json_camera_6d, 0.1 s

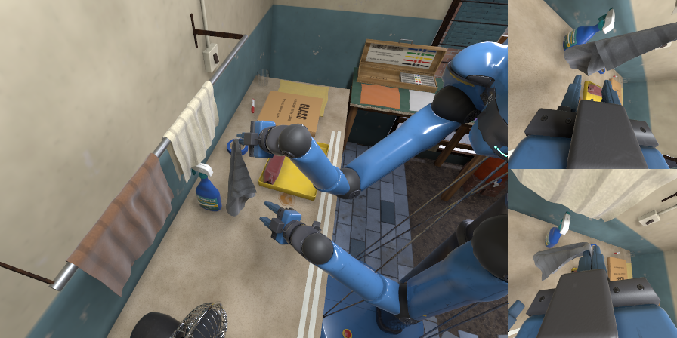R -33 -89 790, -56 -12 82, 6 -99 -10, 6. L 42 137 852, -52 -28 80, 27 -95 -16, 41. Base. Camera 1845, -1 -66 -75
{"right": {"position": [-0.033, -0.089, 0.790], "rotation": [-0.824, 0.012, -0.567, 0.056, -0.993, -0.103], "gripper": 0.006}, "left": {"position": [0.042, 0.137, 0.852], "rotation": [-0.809, -0.131, -0.573, 0.267, -0.950, -0.159], "gripper": 0.041}, "base": [0.000, 0.000, 0.000]}

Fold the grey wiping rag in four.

{"right": {"position": [-0.036, -0.087, 0.787], "rotation": [-0.827, 0.007, -0.562, 0.061, -0.993, -0.103], "gripper": 0.000}, "left": {"position": [0.041, 0.139, 0.854], "rotation": [-0.752, -0.222, -0.621, 0.382, -0.914, -0.135], "gripper": 0.041}, "base": [0.000, 0.000, 0.000]}
